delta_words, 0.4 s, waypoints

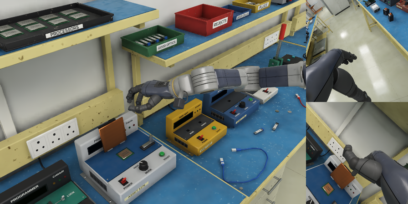R -44 545 793, -37 91 19, -85 -41 33, 0, tips 77 77 78, 21 54 125, 4 102 125, -13 103 122, -29 102 104. L 384 449 330, -11 98 14, 67 -3 74, 96, tips 15 12 123, 21 -106 124, 4 -106 125, -13 -107 122, -28 -104 102. Camera 836, -1 54 84, 100 2 0

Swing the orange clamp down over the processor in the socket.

R left 75 down 34 away 50 tipaway 4 cw 14 tipleft 8t502499501i500500500m500500500r500500500l501500501 L right 0 tipaway 0
